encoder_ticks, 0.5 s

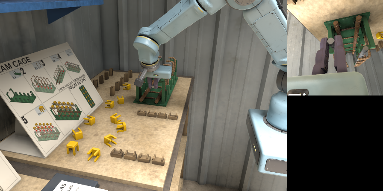R joints -39 41 -43 100 -7 58 73, 570 24 141, 0 -36 -93, 100 -1 0, 11. Torso joints 543. Base. Camera 376 880 468, 24 -89 -39, -97 -26 0
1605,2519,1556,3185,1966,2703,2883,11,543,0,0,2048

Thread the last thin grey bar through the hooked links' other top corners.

1626,2516,1554,3195,1966,2684,2869,0,543,0,0,2048
